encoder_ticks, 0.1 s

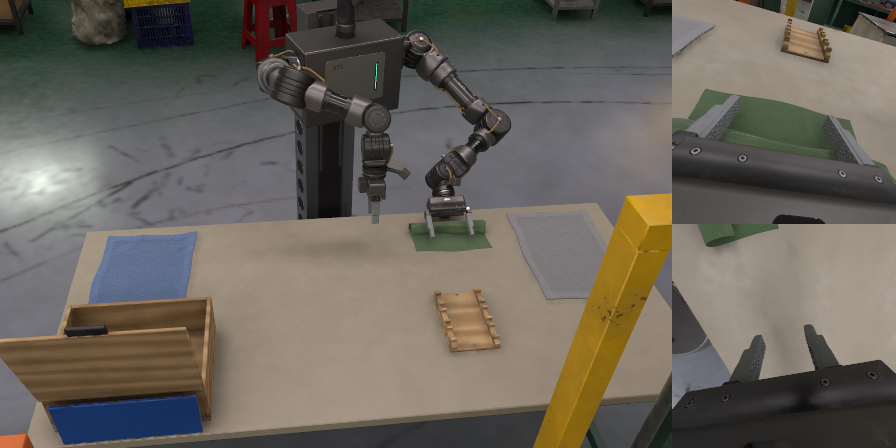R joints 114 14 -119 88 -68 13 91, 606 -159 117, 17 -6 -98, 94 -30 17, 51. L joints 58 28 -87 98 11 -53 -111, 682 71 27, 89 -29 -36, -31 -95 0, 109. Torso joints 641. Base. Camera 1887 -866 1259, -71 32 -63, 41 91 1
3340,2206,694,3051,1275,2202,3080,51,2709,2365,1063,3166,2177,1450,782,109,641,0,0,2048

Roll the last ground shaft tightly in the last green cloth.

3340,2206,693,3051,1275,2202,3080,51,2711,2355,1074,3141,2155,1465,797,109,641,0,0,2048
